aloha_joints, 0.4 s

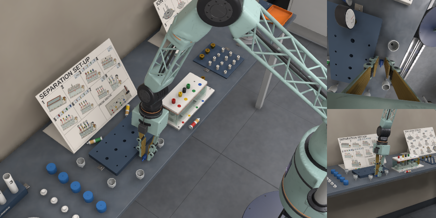R joints -26 44 117 31 18 -102, 637 350 27, -2 17 -99, -99 -14 0, 25. Torso joints 160. Camera 30 1064 1492, 37 -50 -78, -80 -60 1
[-0.446, 0.775, 2.040, 0.543, 0.314, -1.778, 0.14, 0.160]

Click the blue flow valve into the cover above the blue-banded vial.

[-0.446, 0.775, 2.041, 0.545, 0.312, -1.772, 0.00, 0.160]
